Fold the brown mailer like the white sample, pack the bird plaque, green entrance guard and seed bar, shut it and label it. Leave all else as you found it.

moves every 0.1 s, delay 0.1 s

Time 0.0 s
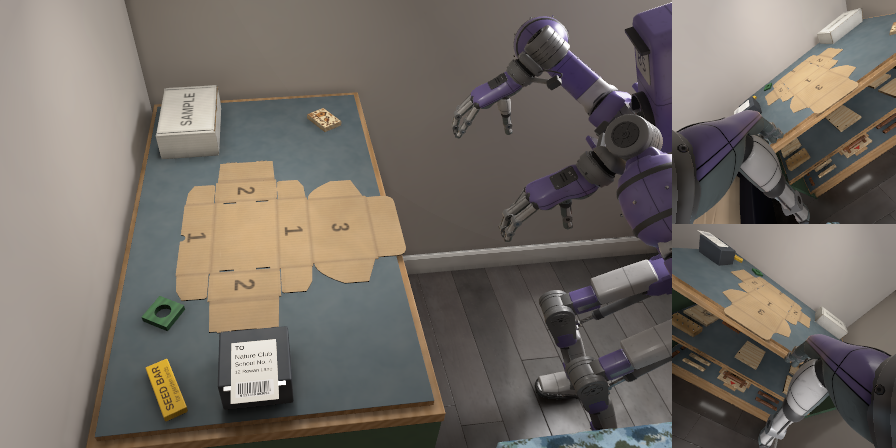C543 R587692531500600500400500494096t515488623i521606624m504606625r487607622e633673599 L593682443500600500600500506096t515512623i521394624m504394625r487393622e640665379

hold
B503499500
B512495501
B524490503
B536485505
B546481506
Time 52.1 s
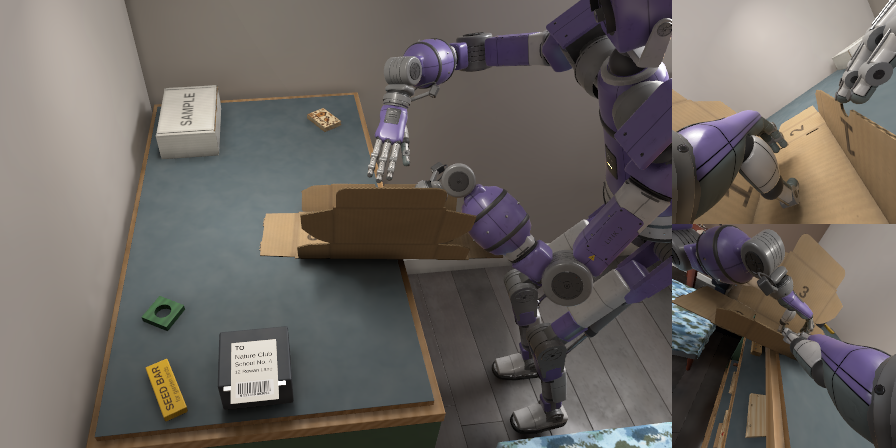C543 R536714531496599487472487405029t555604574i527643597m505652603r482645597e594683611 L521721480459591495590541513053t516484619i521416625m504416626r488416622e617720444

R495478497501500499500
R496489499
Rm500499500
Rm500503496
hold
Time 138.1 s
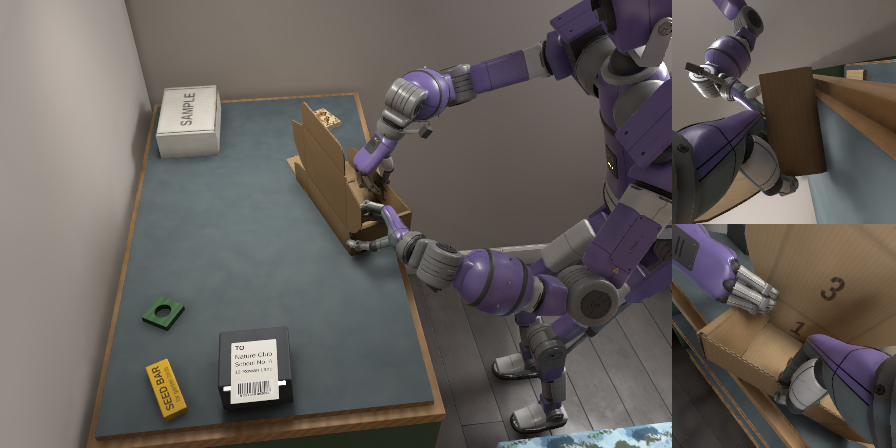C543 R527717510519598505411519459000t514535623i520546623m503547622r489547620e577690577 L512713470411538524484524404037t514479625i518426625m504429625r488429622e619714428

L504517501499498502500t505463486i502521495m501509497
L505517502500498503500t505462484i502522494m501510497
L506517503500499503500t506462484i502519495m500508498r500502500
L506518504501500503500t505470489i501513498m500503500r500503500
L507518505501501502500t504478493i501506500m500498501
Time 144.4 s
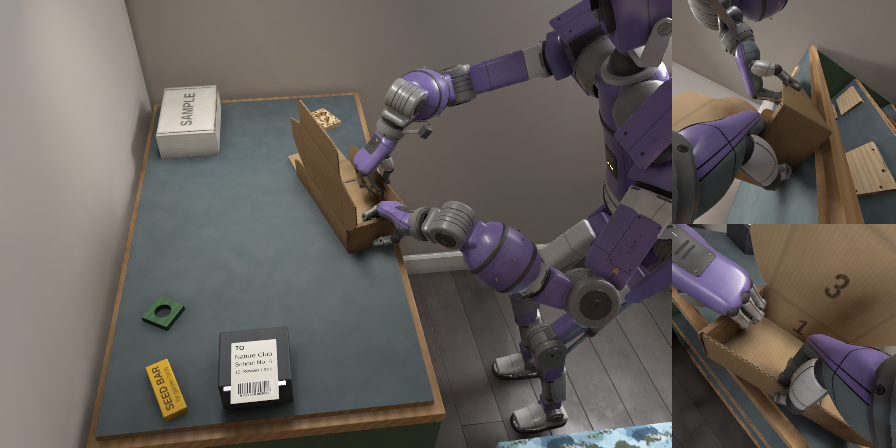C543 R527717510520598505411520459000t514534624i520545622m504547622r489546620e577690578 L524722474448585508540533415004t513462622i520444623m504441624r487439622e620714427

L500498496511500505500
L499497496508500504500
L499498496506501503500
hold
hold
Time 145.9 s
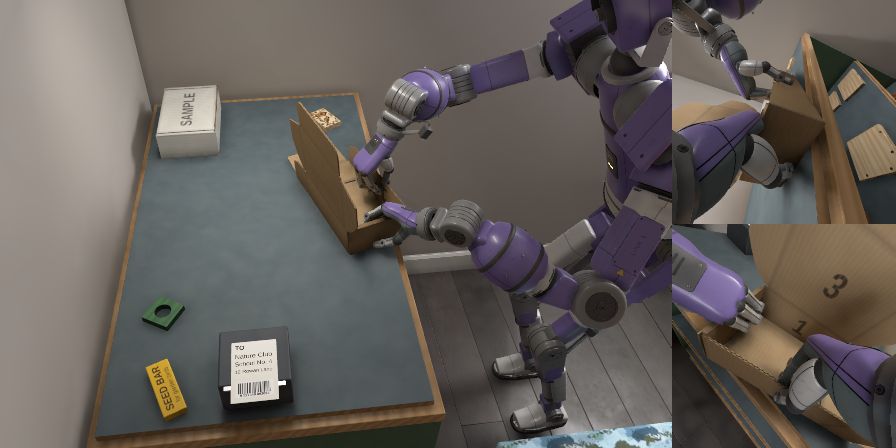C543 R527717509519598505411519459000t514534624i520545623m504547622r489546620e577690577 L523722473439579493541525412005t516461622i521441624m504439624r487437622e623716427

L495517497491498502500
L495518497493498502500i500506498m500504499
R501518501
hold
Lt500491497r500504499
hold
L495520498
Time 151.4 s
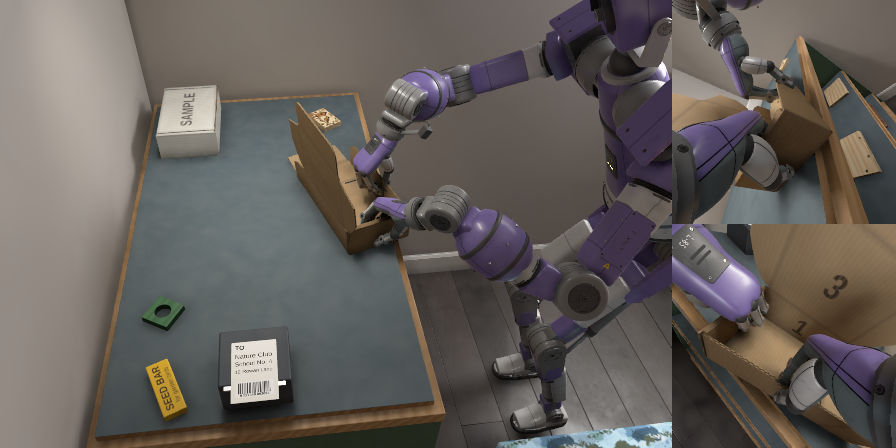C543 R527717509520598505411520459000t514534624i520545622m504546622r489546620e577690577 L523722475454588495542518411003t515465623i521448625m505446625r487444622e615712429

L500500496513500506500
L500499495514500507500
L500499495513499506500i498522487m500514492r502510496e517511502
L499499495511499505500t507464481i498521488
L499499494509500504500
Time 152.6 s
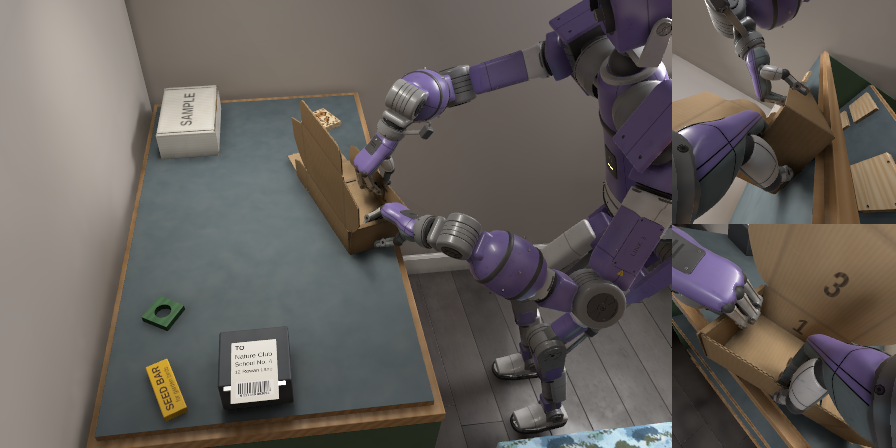C543 R527717509519598504411519459000t515534624i520545622m504547622r489546620e577690577 L524721474444582513541541418004t513466623i521448624m506446625r487441623e624717429

L497504496497501503500t508477491i499511496m498510495
L497507496493500504500t507480493i499510496m499509495r501510496
L496510496490499505500t507482494i500509496m501508495r501509496
L495512496488498504500t506484495i500508496
L495513496488497503500t506486496
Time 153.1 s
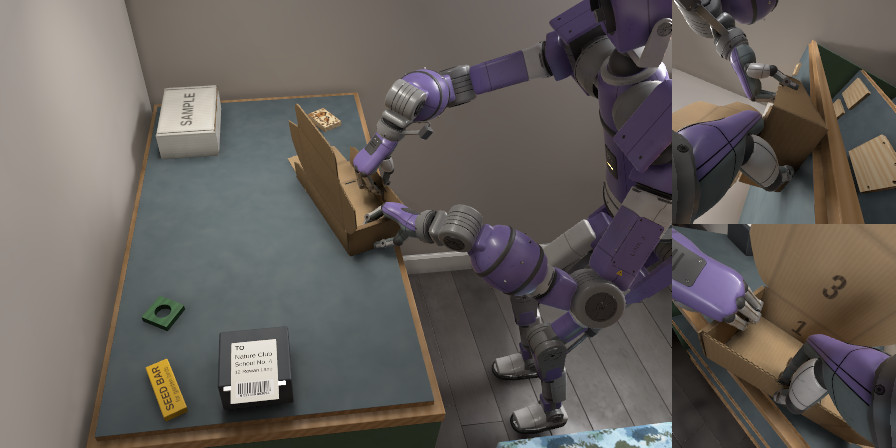C543 R527717509519598504411519459000t515534623i520545623m504547622r489546620e577690577 L524722474440580500540530414004t515464622i521447625m503444626r487440623e624717429

L494514496488497503500t505488497i499510497m501510496
L494516496490497502500t501487496i499511496m501508497r500506498
L494517496491497502500
Lt500488496r500506498
R501518503
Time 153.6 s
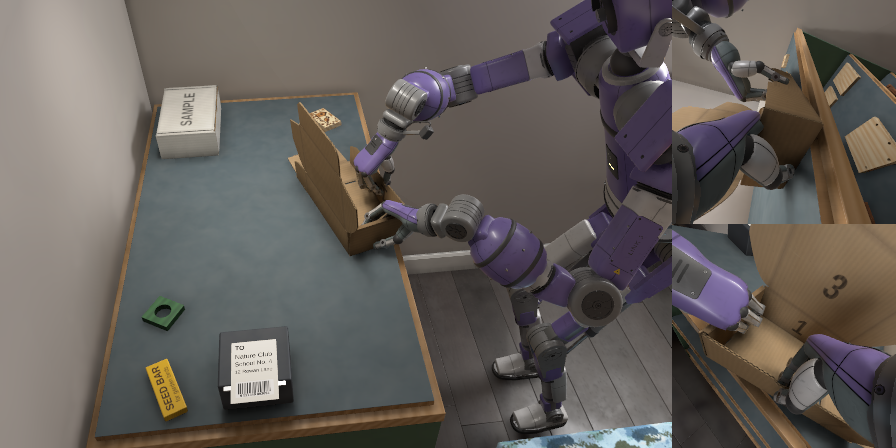C543 R527717509519598504411519459000t515534623i520545623m503547622r489546620e577690577 L523722473438577489541520411004t517463623i522445626m505443626r487440623e623717430

hold
hold
R501515502t503522492i499491496m501497499r500499499 L495515496494497501500t502479491i498517492m500511495r501508497
R500511501t500499500i500499500m500499500r500499500 L495513497493498501500t504467483i497524488m500515493r501510496
R500508501i501500500m500501500r500501500 L496509498492499500500t504466482i497525487m500516492
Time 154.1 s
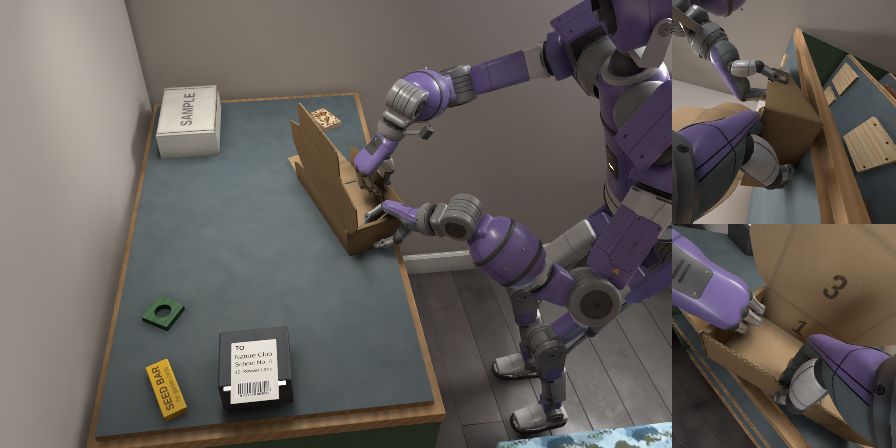C543 R527718509520598505411520459000t515534624i518546623m504547622r489547620e577690577 L523722473439578489541519411004t517463622i523446626m504443626r487440623e622717430

R500502500t500499500i501501500m499502500r500502500 L498505499493499499500t504465481
R500499499t500499500i501502500m500503500r500503500 L498501499495499500500
R500499499t500498500i500502499m500503500r500503500 L498499499496499501500m504514493
Rt500493500i501513500m500512501r500511501
R500498500t500489500i500519500m500519502r500514501
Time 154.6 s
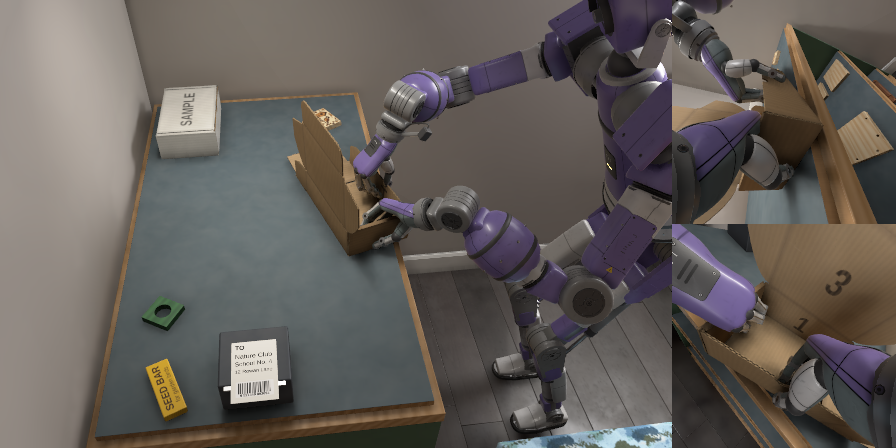C543 R527718509521598506411521459006t515530624i520551623m503551622r489551620e577690577 L523722473441579482541511410003t515464623i520446625m502445626r487443622e620716430

R500492500t500490500i501524500m500517502r499518501
R500485499t500496500i500513501m501511501r499513500
R499477499i500504501m501505501r499509500
R499472500
R499473500
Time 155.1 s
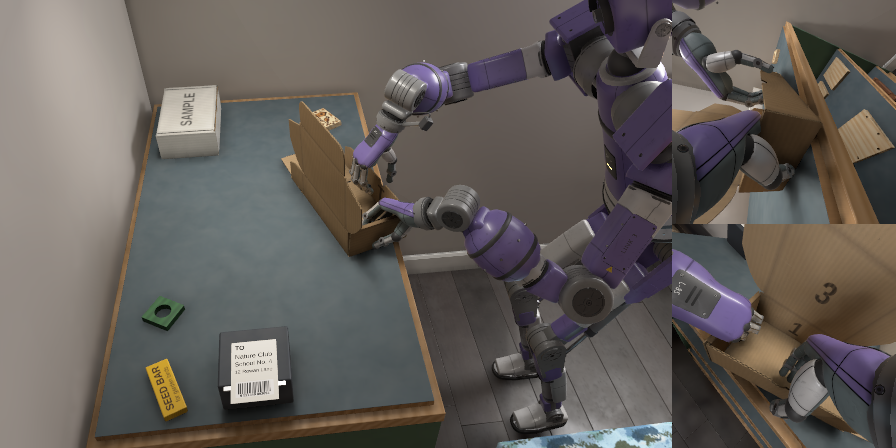C543 R527710509521598505411521459037t515521624i521573625m504572625r487572621e575687576 L523722473440578482542511410003t516464623i520446625m503445625r487444622e620716431

R500480500i500499501 Lt504464480i499525487r501505498
R500489500
hold
hold
hold
R501500506t500504500i500494499m500495500r500495500 L498501498500503500500
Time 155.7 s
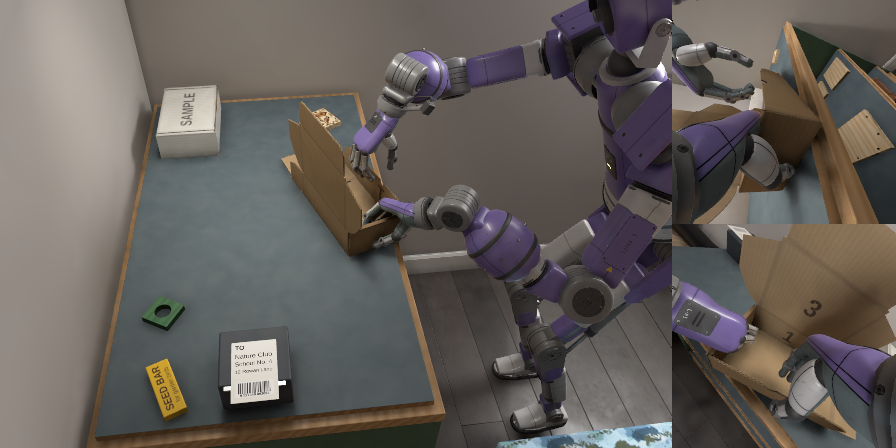C543 R527702509521598505411521459036t515521624i521572626m504572625r487573621e573683574 L523722473440578482542511410003t516464623i520446625m503445626r487444622e620716431

R503498514t500510500m500490500r500490500 L496501494500507500500
R506495523497501500500i500495500m500495500r500495500 L492501490500510500500
R510494527494503500500t500503500i500497500m500495500r500495500 L489501487500513500500
R516495525485507499500t500502500i500496500 L487500486500515501500
R520497517476511498500t500503499i500498499m500498499 L487501487500515501500
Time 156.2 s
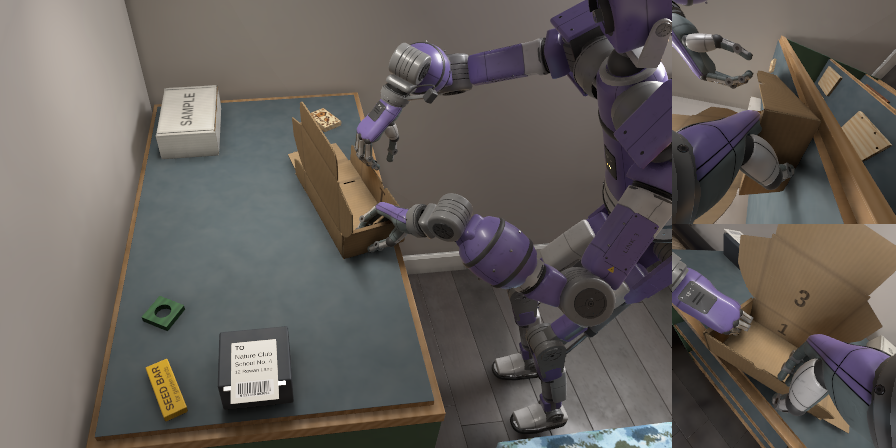C543 R530700518520598501410519460020t515530624i521566625m504565625r487565621e576684583 L520722470439579490528510405003t516463623i520446626m503446625r487445622e617712426

R525500511469514498500t502516495i500492497m500496498e542530541 L487501488500516500500
R528502506466515498500t501500500i500501500m499500500e552533538 L487501489500515500500r500503499
R528503504465516498500t501508498i500495500m500497500e560536531 L487500490500515501500
R527503503466515498500t501516494i500490497m500494498e563535523 L488500491500515501500
R521503502474511498500t499494502i500502501m500501501 L490500493500512500500
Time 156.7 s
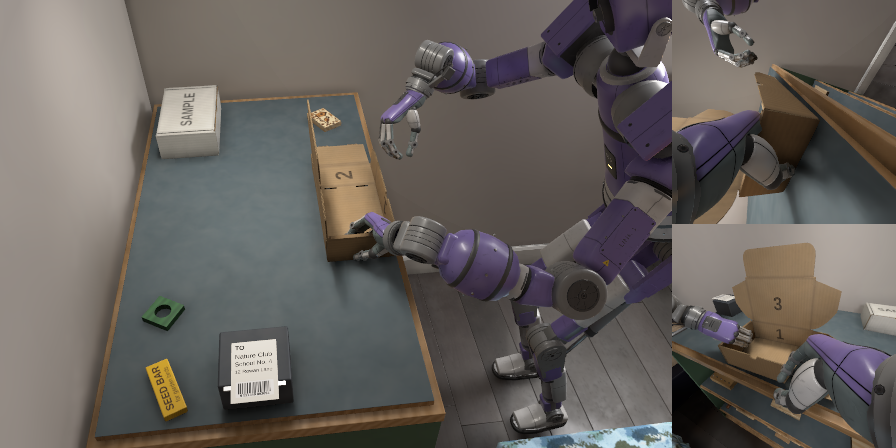C543 R543699521515581444402503478009t516537622i521561624m504561624r487563621e600701603 L513722464439579508500510401003t517463623i520446626m503446625r487445622e608703423

R513502501482508499500i500506502 L493500496500508500500
R506502500490505499500m500505502
hold
hold
R500500500
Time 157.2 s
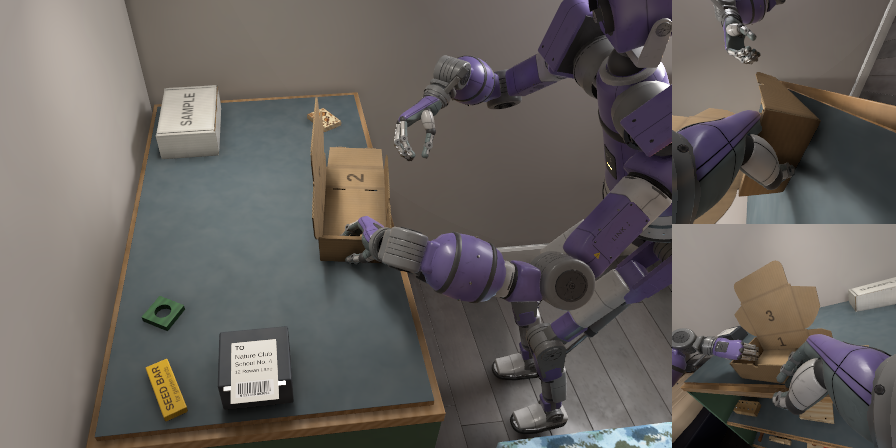C543 R549699521507561421400500491016t515531624i521562625m504562625r487563621e617709606 L510722463441579516487510401003t517463623i520446626m503446625r487445622e603699425

hold
hold
L500500500
L501499500
hold
Lt502464480i498526486m501512494r501502500
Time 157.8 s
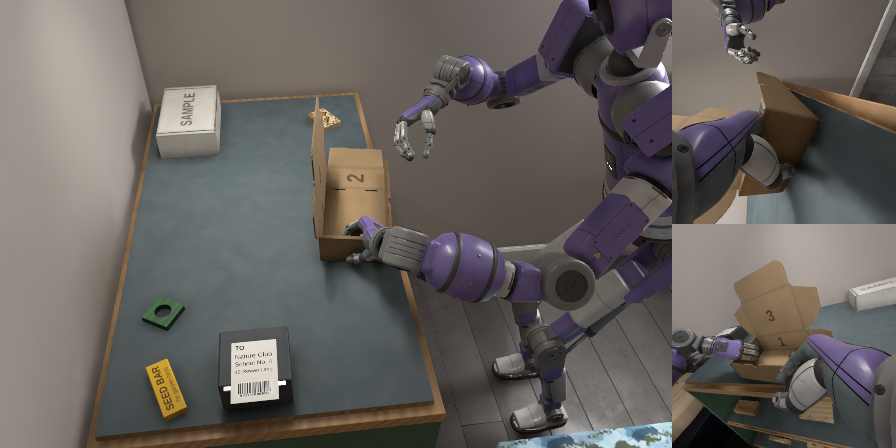C543 R549699521508561421400500491016t515531624i521562625m504563625r487563621e617709606 L510722463441579516487510401003t517463623i520446626m503446625r487445622e603699425

hold
hold
L502499501500503500500i497525487r500505498
L504499501500505500500
L505500501501506500500
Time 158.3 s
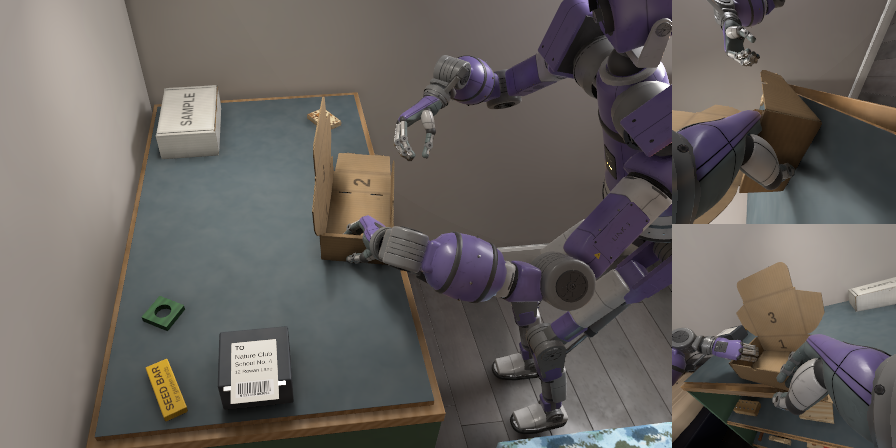C543 R549699521508561421400500491016t515531624i521562625m504563625r487563621e617709606 L511722463441579517485510402003t516464623i522446626m502445626r487444622e603699424

L505501501501506500500
L503500501
hold
hold
hold
L500503500499500500500
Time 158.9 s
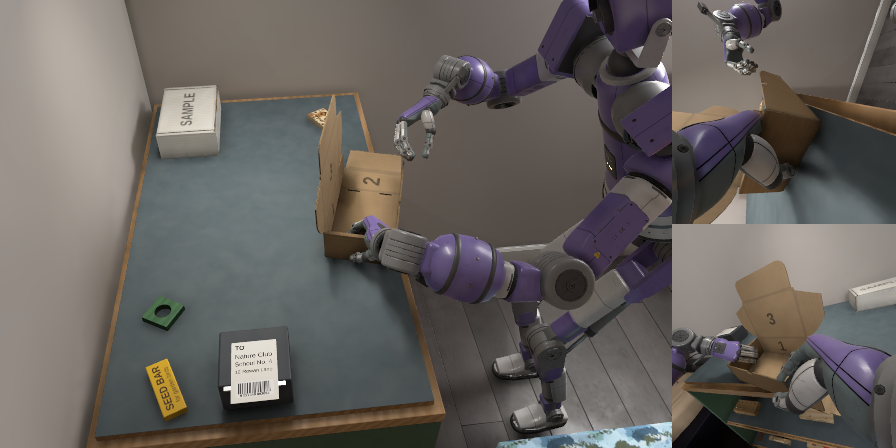C543 R549699521508561421400500491016t515531624i521562625m504563625r487563621e617709606 L512722464442579521478510403003t516464623i521446626m502446626r487445622e603698424

L500510500496500501500
L500513500495500501500
L501514500
L500515499t504464481m503513493r502508497
L500515499
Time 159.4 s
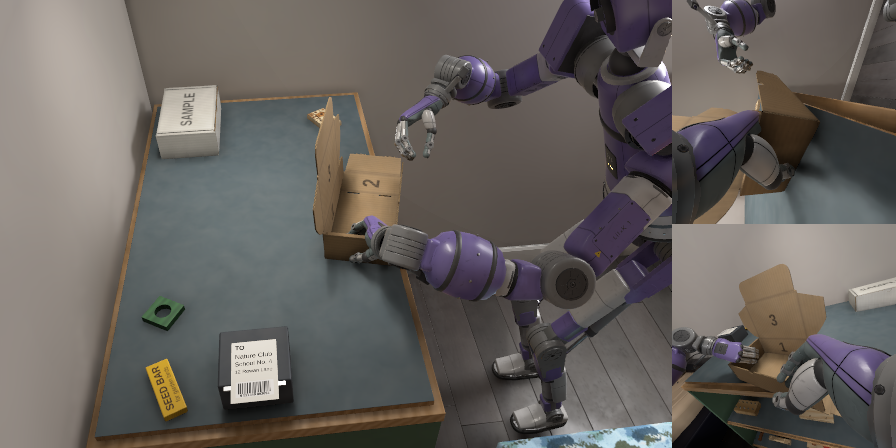C543 R550699521507561421400500491016t515531624i521562625m504563625r487563621e617709606 L512722464441579518478506403003t516464623i521447625m502446626r487445622e603698425

hold
hold
R503507499501501500500
R507516500501503500500
R512526504503504500500
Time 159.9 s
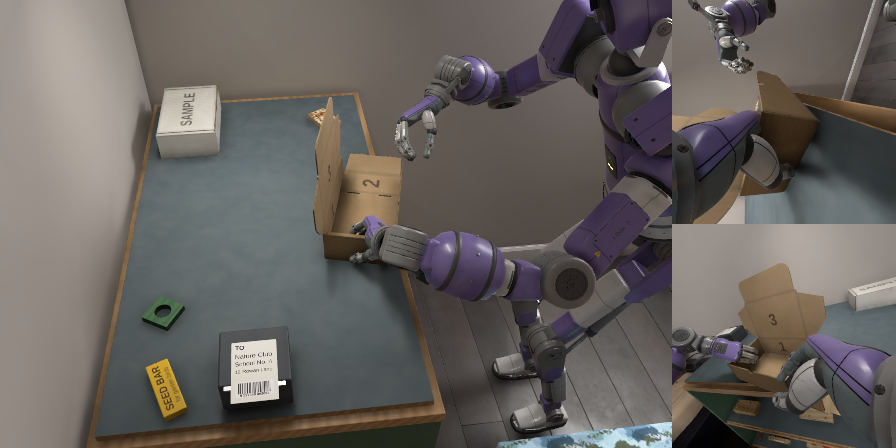C543 R550700521507562422400500491016t515531624i521562625m504563625r487563621e618709606 L512722464441579518478506403003t516465623i521447625m507447626r488446622e603698425

R512533510504504501500
R502531514504503501500
R487523515504503500500
R469512510
R457505502
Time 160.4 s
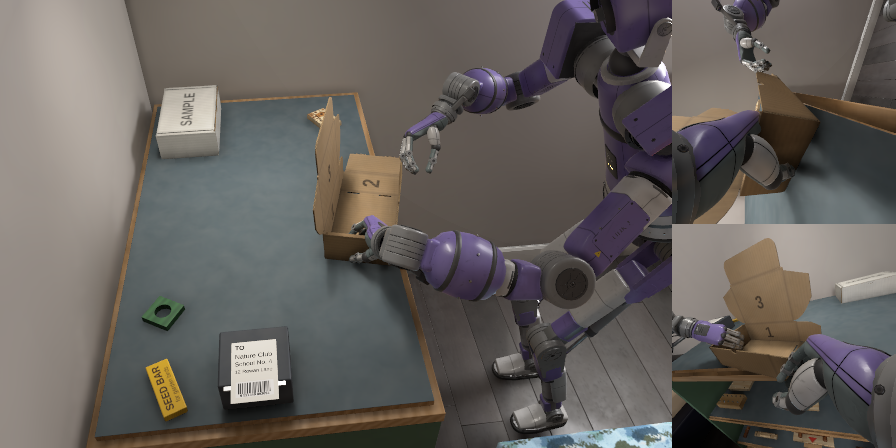C543 R552715527501566425400499498016t515531624i521562625m504562625r487563621e630711609 L512722464441579518478506403003t516465623i521447625m507447626r488446622e602698425

R454501488500499500500
R459500476500496500500
R468499467500492500500
R476499463500489500500i500503501
R486499464500487500500
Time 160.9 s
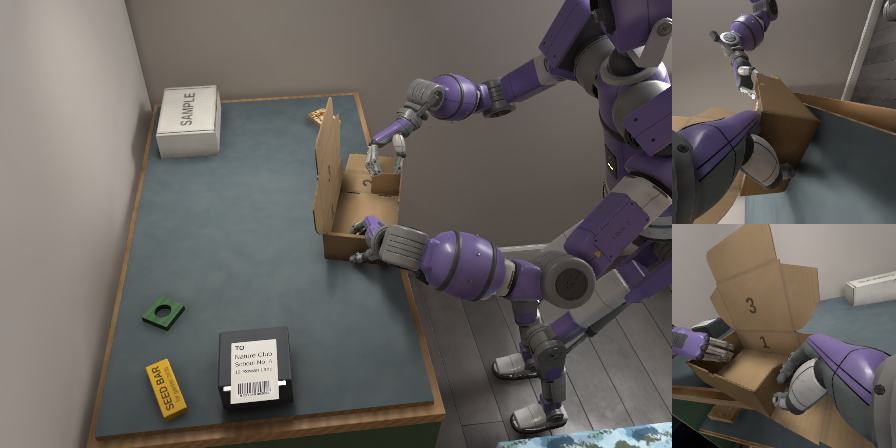C543 R532716519506567426400500492015t515531624i521560625m504562625r487563621e610711598 L512722464441579518478506403003t516465623i521447625m507447626r488446622e603698425

R495499468500487500500
R500499475500489500500
R501500483500493500500
R500500492500497500500t502500501i500499500
hold
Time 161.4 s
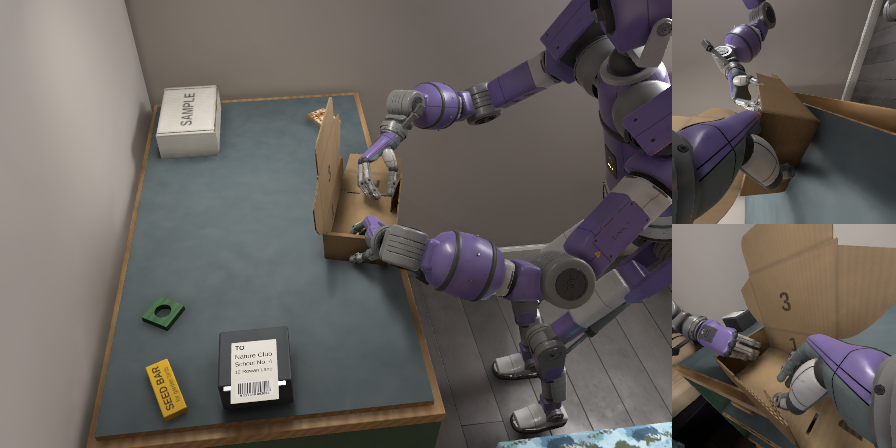C543 R529715504522567429404500471016t514532624i521563626m504562625r487563621e598710588 L512722464441579518478506403003t516465623i521447625m507447626r488446622e603698425

hold
Rt501499500
R499501499
hold
R499501500
R498501503500502500500
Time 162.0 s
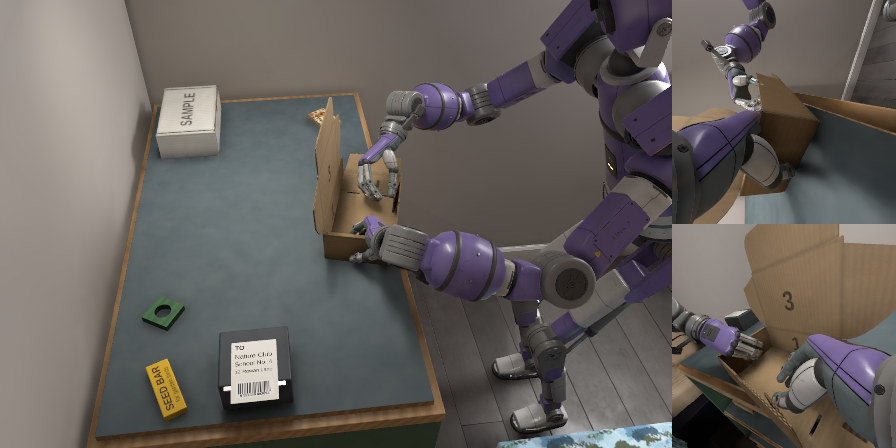C543 R530715503522567429404500470015t515532624i521562626m504562625r487563621e598710588 L512722464441579518478506403003t516465623i521447625m507447626r488446622e603698425

R497501513500508500500t500498500
R498502525500515500500
R503503535500520500500
R509503539500521500500
R511502532500517500500
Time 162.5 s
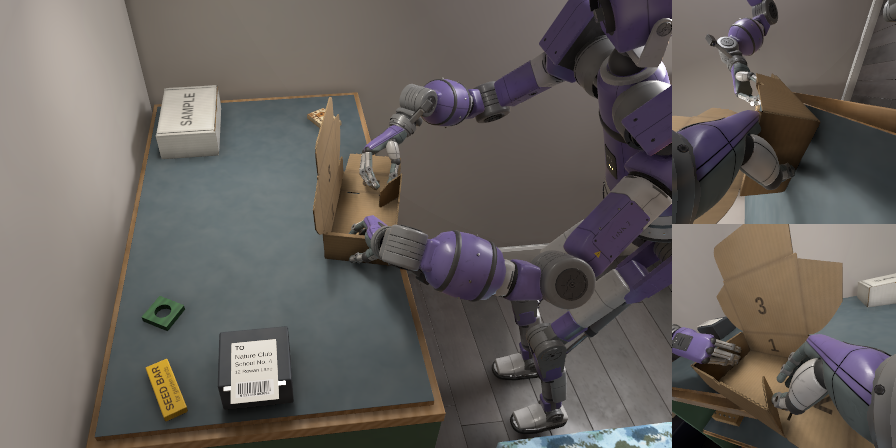C543 R530715516504567426400499494017t516531624i521562626m504562625r487563621e606712594 L512722464441579518478506403003t516465623i521447625m507447626r488446622e603698425

R510501521500511499500t499500500
R505501510500505499500t499501500
hold
Rt500501500
hold
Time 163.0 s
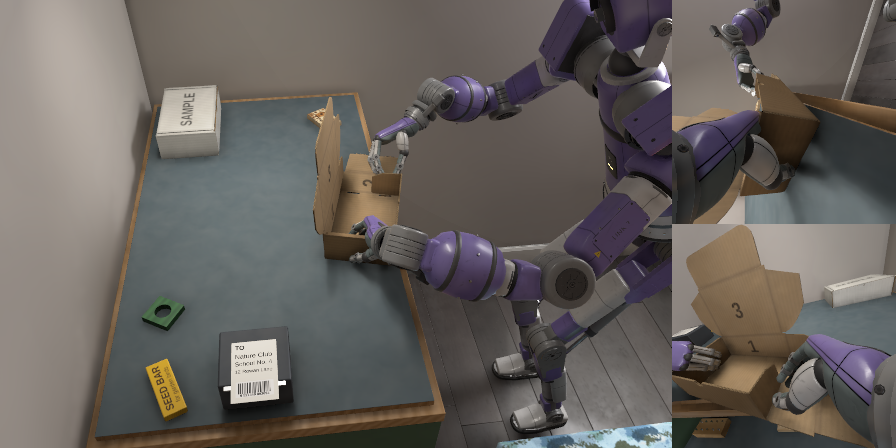C543 R533716524494567426400500508016t515531624i521562626m504562625r487563621e617714600 L512722464441579518478506403003t516465623i521447625m507447626r488446622e603698425

hold
hold
R498502499
R497502499
hold
hold
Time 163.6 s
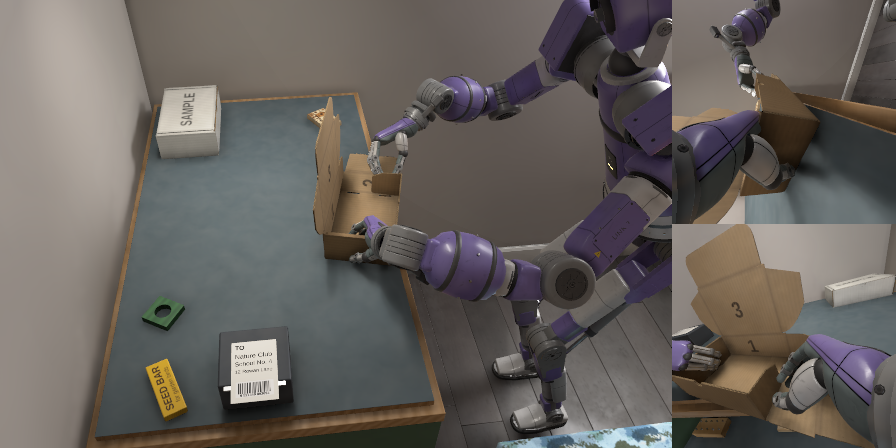C543 R533716524494567426400500508016t515531624i521562626m504562625r487563621e616714599 L512722464441579518478506403003t516465623i521447625m507447626r488446622e603698425

hold
R493500506500502500500
R486499514500504500500
R478497524501506500500
R471496531501508500500
R465496532500509500500
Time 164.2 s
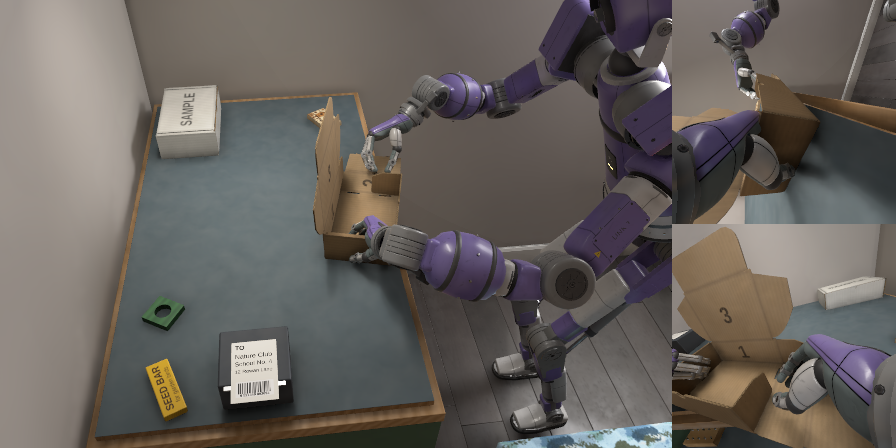C543 R528715529490567426401500513016t515531624i521562626m504562625r487563621e615712601 L512722464441579518478506403003t516465623i521447625m507447626r488446622e603698425

R462498528500509500500
R457499521500509500500
R454501512500507500500
R454502503501506500500
R461503494501505500500
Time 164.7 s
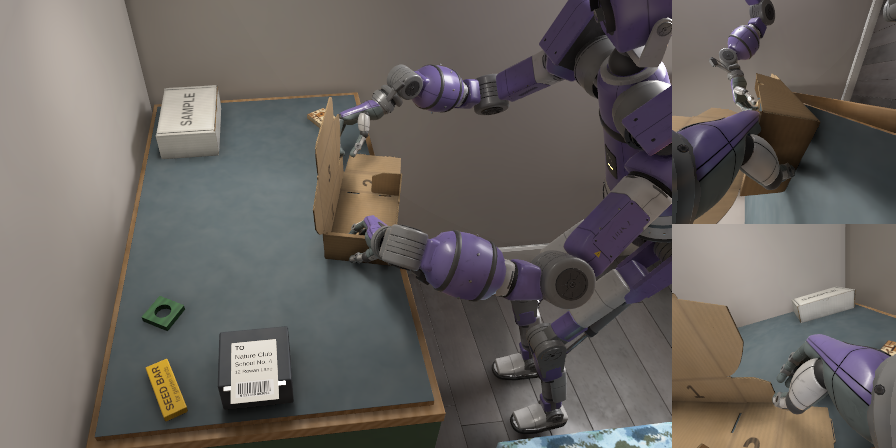C543 R507714543479567428404500528016t515531624i521562626m504562625r487563621e605709598 L512722464441579518478506403003t516465623i521447625m507447626r488446622e603698425

R476504482
R495504474
R515503474500500500500
R530502477
R535503473500505500500
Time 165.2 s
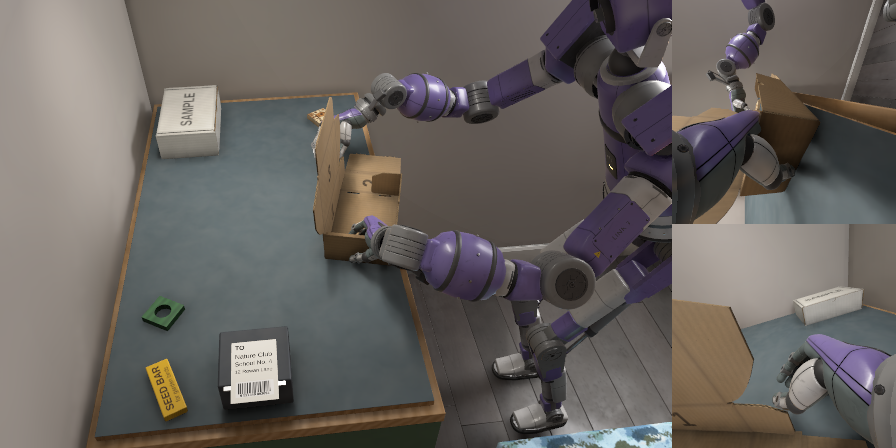C543 R499715534476567430405500532016t515532624i521562626m504562625r487563621e599709589 L512722464441579518478506403003t517465623i521447625m507447626r488446622e603698425

R532504466500512500500t500499500
R525504460500521500500t500498500
R514503458500528499500e507521438
R503501459500529499500t501497501e494508441
R495500462500526500500e484496453
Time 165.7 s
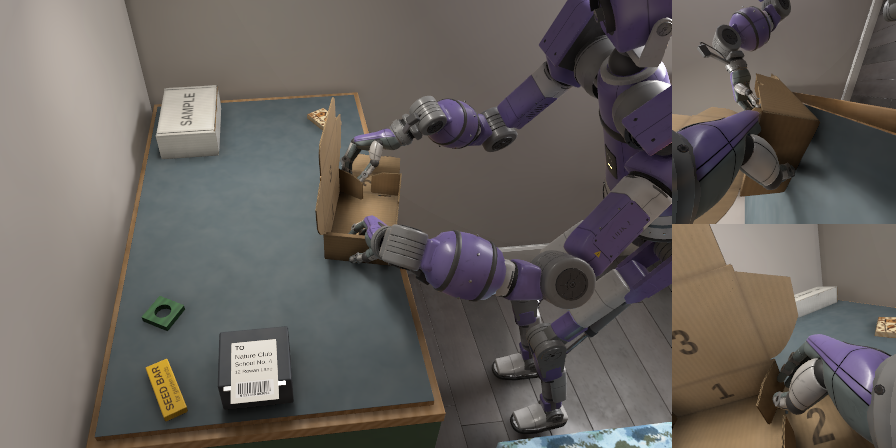C543 R513716518457567440418500558016t515532624i520563626m504563625r487563621e608721571 L512722464441579518478506403003t517465623i521447625m507447626r488447622e603698425

R490501475500519501500t500501500e482491470
R490501487500511501500t500501500i501501500e487492484
R494501494e491494495
R497500498501501499500e493495502
R498501499i500502500e496497503
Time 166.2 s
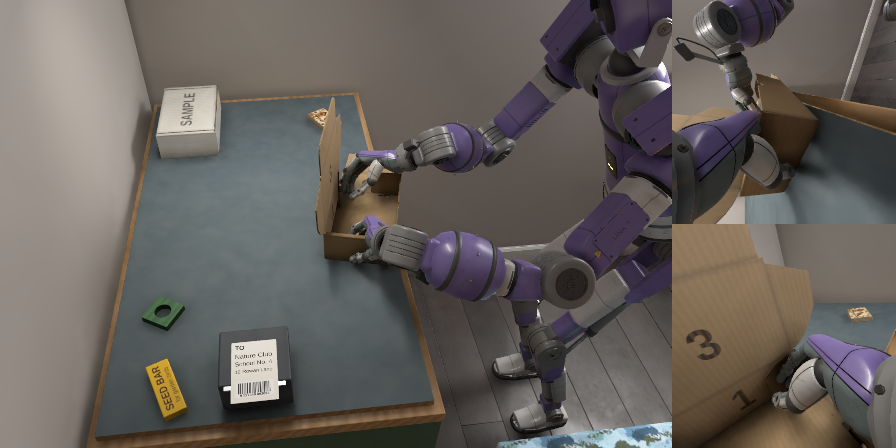C543 R510716507441566455439500579016t515531625i521561625m504563625r487563621e601719557 L512722464441579518478506403003t517465623i521447625m507447626r488446622e603698425

R498501500500500500500
hold
hold
Ri500503501
R499501502500498499500
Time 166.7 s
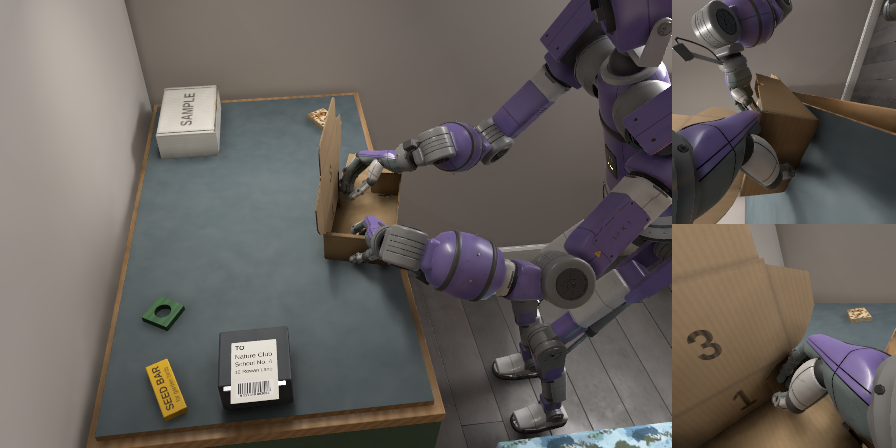C543 R510716507441567455439500580016t515531625i521561625m504563625r487563621e600718558 L512722464441579518478506403003t517465623i521447625m507447626r488446622e603698425

R501500511500491499500
R503499522500483500500
R505498535500474500500
R505496540500468500500e509484578
R503496535500471500500
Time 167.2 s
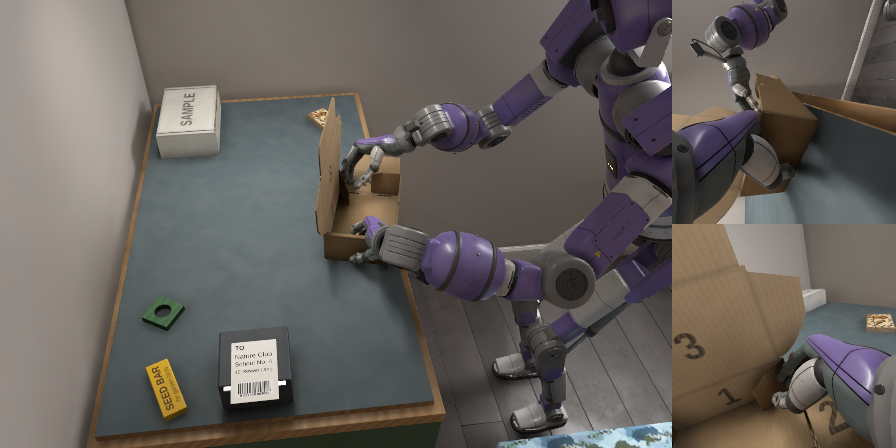C543 R513715517457567440419500558017t515531625i521563626m504563625r487563621e603718574 L512722464441579518478506403003t517465623i521447625m507447626r488446622e603698425

R501497526500479500500i500499500
R499499514500489499500
hold
R498501500500499500500i500499500
hold
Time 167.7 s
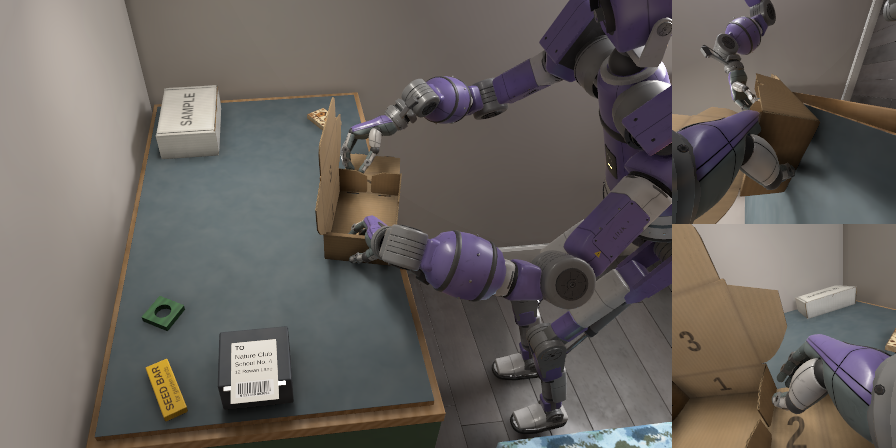C543 R514713526474567431406500535017t515531625i521563626m504563625r487563621e605710595 L512722464441579518478506403003t517465623i521447625m507447626r488446622e603698425

hold
hold
R505501506499493500500t500496500i500504500m500504500r500504500
R513501514498486500500t500491500i500510500m500509500r500509500
R524500523497478500500t500486500i500514500m500514500r500514500
R534499529495474500500t500487500i500513500m500513500r500513500e526471548
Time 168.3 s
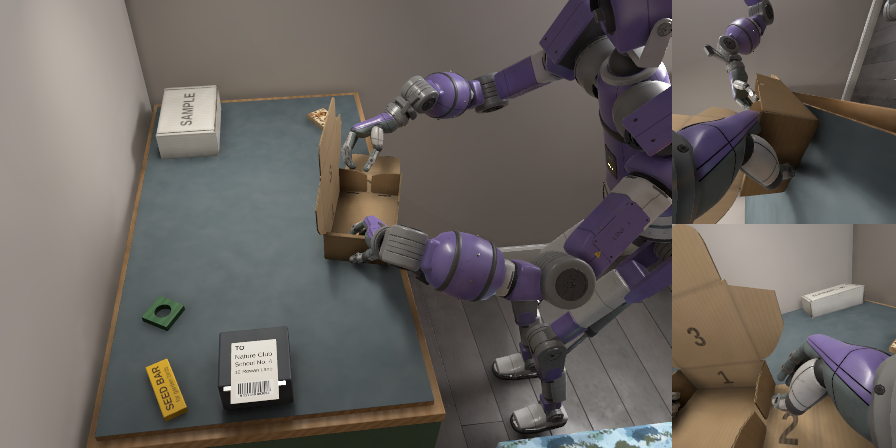C543 R517713529481566428403500525024t515527625i521567626m504567625r487567621e607707601 L512722464441579518478506403003t517465623i521447625m507447626r488447622e603698425

R543499530493479500500m500508500e537478540
R549500527492486500500e545480535
R550503521491493500500
R548507518491499499500
R545514515492503499500
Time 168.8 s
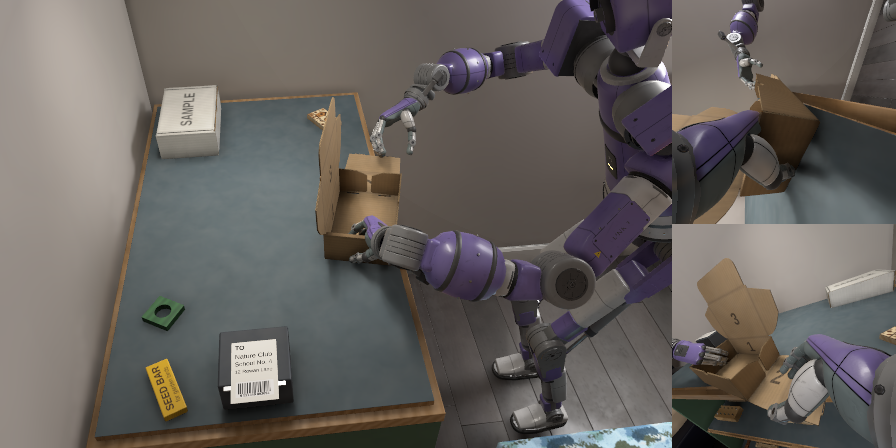C543 R542713543504557418400499494050t515515625i521579626m504579625r487580621e628694623 L512722464441579518478506403003t517465623i521447625m507447626r488446622e603698425

R543523513492506499500
R531533510493506499500
R516545507496504499500
R504544503499502500500
R499534500
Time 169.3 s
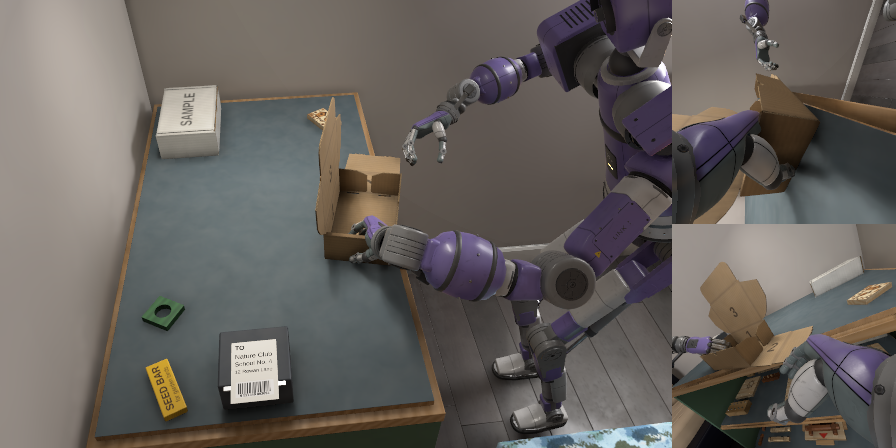C543 R561727549497546411400500503050t515514625i521579626m504580625r487580621e653696623 L512722464441579518478506403003t517465623i521447625m507447626r488446622e603698425

R498521500
R498509500500500499500
hold
hold
R499500499
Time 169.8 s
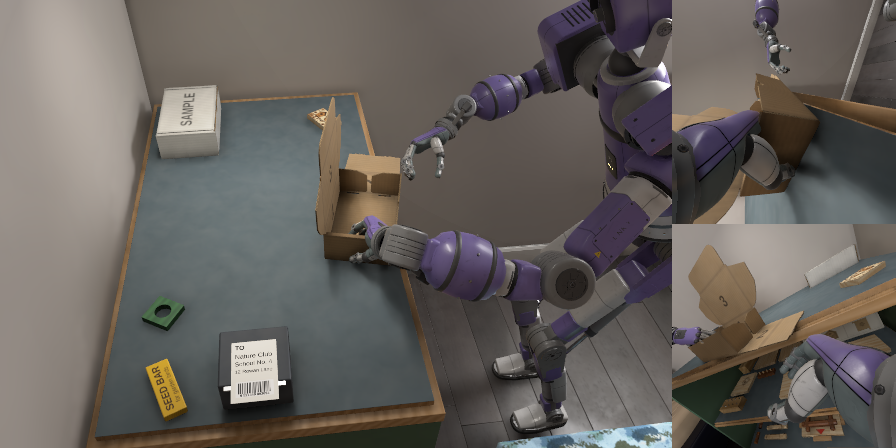C543 R560737550497545411400500504050t515514625i521579626m504580625r487580621e654703617 L512722464441579518478506403003t517465623i521447625m507447626r488446622e603698425

hold
R498501499
R492501499
R484500499
R476499498
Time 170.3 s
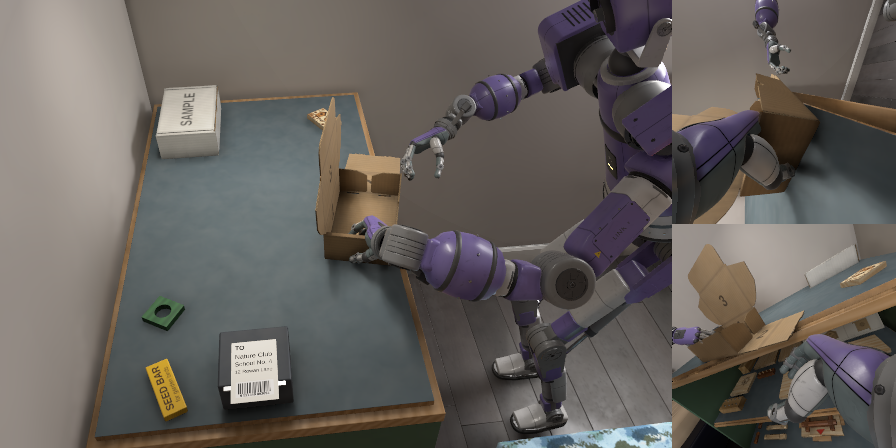C543 R559736549497546411400500504050t515514625i521579626m504580625r487580621e653703617 L512722464441579518478506403003t517465623i521447625m507447626r488446622e603698425

R471499498
R474500498
R482499498
R491495499501499501500
R496488500502499503500
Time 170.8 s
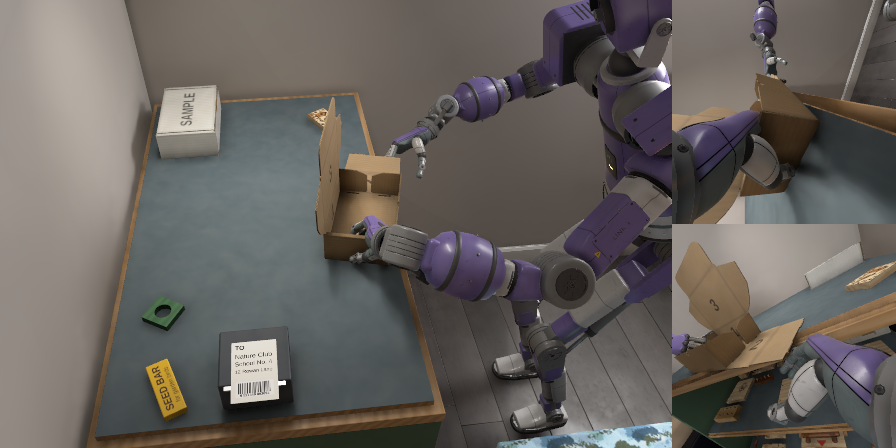C543 R548736548497545411400500503050t515514625i521579626m504580625r487580621e642706616 L512722464441579518478506403003t517465623i521447625m507447626r488446622e603698424

R498480500503498505500
R499476501504497508500
R498478501506496512500
R496483500507494516500
R496487500509493519500
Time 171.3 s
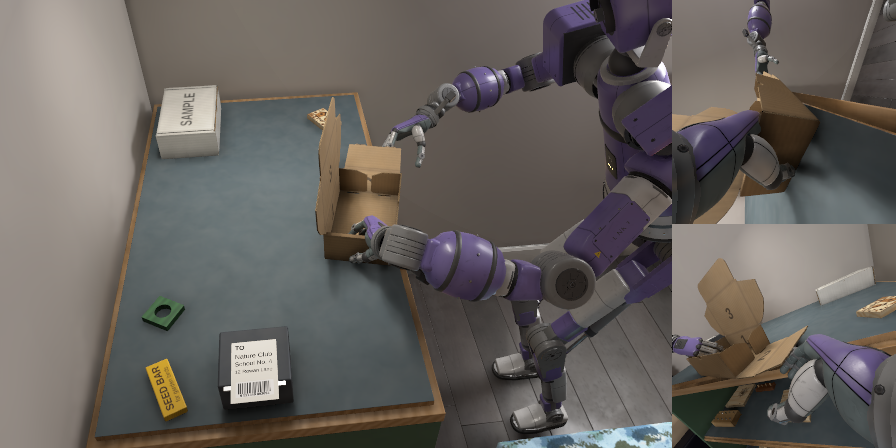C543 R547726549495551414401487498050t515514625i521579626m504580625r487580621e642703619 L512722464441579518478506403003t517465623i521447625m507447626r488447622e603698425

R496489500510492520500
R495490500510492521500
R494491499510492521500
R493492498511492521500
R493492498511492521500
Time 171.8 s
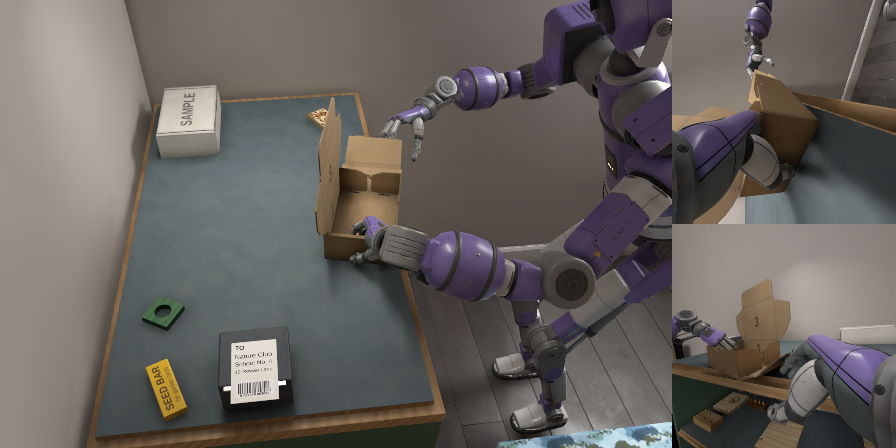C543 R544720550485562423414454479050t515514625i521579626m504580625r487580621e641707614 L512722464441579518478506403003t517465623i521447625m507447625r488447622e603698424

R493492499510491522500i501500499
R493492498511491522500
R492491497511493522500
R493492496511494521500
R493492494511495521500
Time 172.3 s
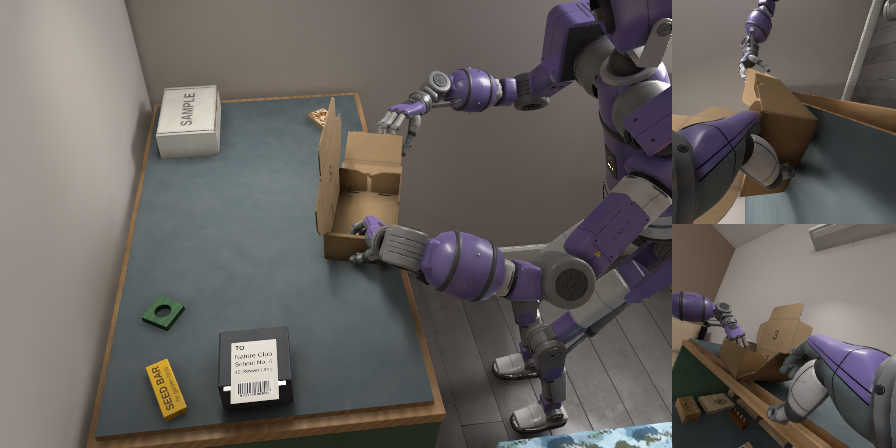C543 R540715549469568433443431456050t515514625i521579625m504580625r487580621e638713608 L512722464441579518478506403003t517465623i521447625m507447625r488447622e603698424

R493491492511496522500
R493491491511497522500i500501501
R493490489511497522500
R493490488509498519500
R492490485506499516500
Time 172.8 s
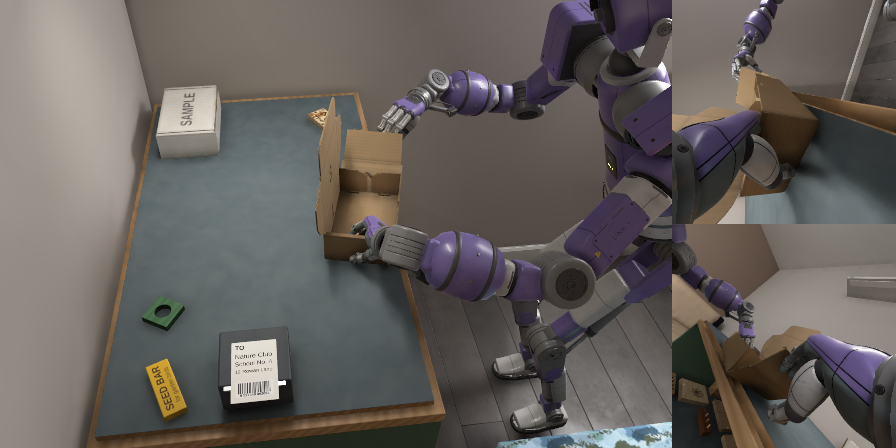C543 R536710546446563444477425438050t515514625i522580625m504579625r487580621e634716603 L512722464441579518478506403003t517465623i521447625m507447625r488447622e603698424

R491490481501499511500
R491490476497499506500
R490491474496500502500
R490491472495499500500
R490494470496498498500
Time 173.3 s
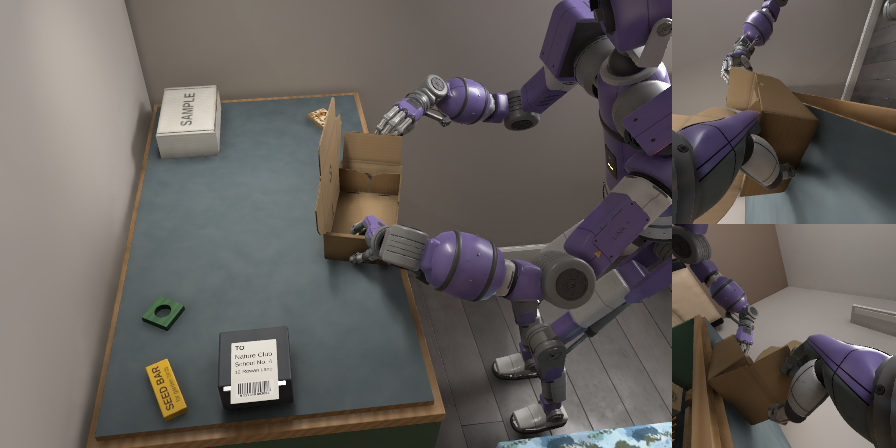C543 R532704535436553444492423436050t515514625i521579626m504579625r487580621e629720596 L512722464441579518478506403003t517465623i521447625m507447625r488447622e603698424

R491497470499498498500i499501500
R491501470501497497500
R490505471504497497500
R487511475509497496500i500502500
R486515480512498496500
